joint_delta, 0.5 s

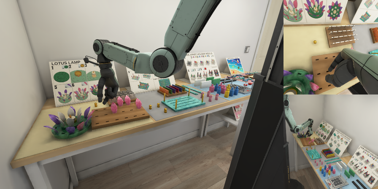R joints 21 20 86 2 -111 81, 562 -130 91, 5 64 -77, -21 -74 -63, 4, tips 20 40 149, 21 73 151, 8 52 90, -14 49 80. Torso joints 832. Base. Camera 209 425 357, 24 -90 -36, -97 -25 -2

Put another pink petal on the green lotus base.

R486533447375520084499t500500500i500500500m500500500r500500499 B500500500
